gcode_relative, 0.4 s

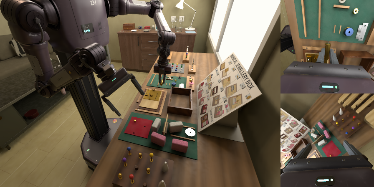R 439 -182 230, 56 7 -82, -36 -88 -32, 110. L 401 257 72, 0 0 -100, 98 19 0, 17. Base. Camera 674 -489 550, -42 69 -59, 87 49 -5

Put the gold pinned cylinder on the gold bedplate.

T1 G91 G1 X0.3 Y-0.3 Z-0.2
T2 G91 G1 X-22.2 Y-77.6 Z-2.2 A-0.2 B0.0 C0.2 S10.6
